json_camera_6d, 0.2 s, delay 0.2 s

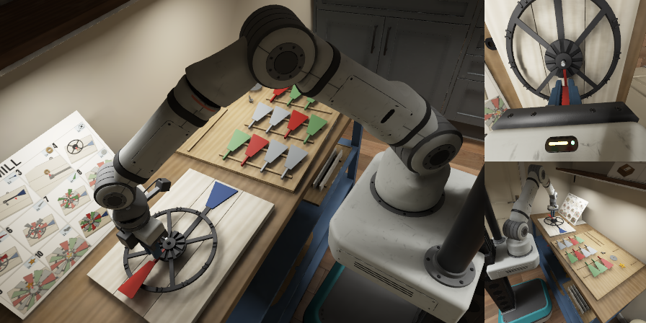R -202 203 781, 13 71 69, 82 31 -47, 12. Base. Camera 744, -13 -70 -70
{"arm": {"position": [-0.202, 0.203, 0.781], "rotation": [0.552, -0.628, 0.548, 0.825, 0.312, -0.472], "gripper": 0.012}, "base": [0.000, 0.000, 0.000]}

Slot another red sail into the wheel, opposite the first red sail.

{"arm": {"position": [-0.166, 0.130, 0.801], "rotation": [0.544, -0.631, 0.552, 0.829, 0.306, -0.467], "gripper": 0.026}, "base": [0.000, 0.000, 0.000]}
